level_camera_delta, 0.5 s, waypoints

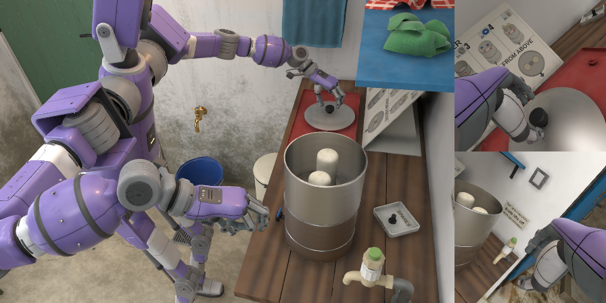R -35 570 426, 31 95 0, 95 -31 1, 42, tips 15 19 124, 23 75 126, 6 75 126, -10 40 66. L 297 853 1185, 20 97 -14, -79 24 56, 52, tips 15 -13 124, 24 -81 126, 7 -80 126, -10 -40 66. Base. Camera 921, -8 66 75, 99 12 0

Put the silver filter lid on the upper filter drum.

R500500500500500500501t500500500i500500500m500500500r500500499 L500517500500500500501t500501500i500500500m500500500r500500500 B500500500
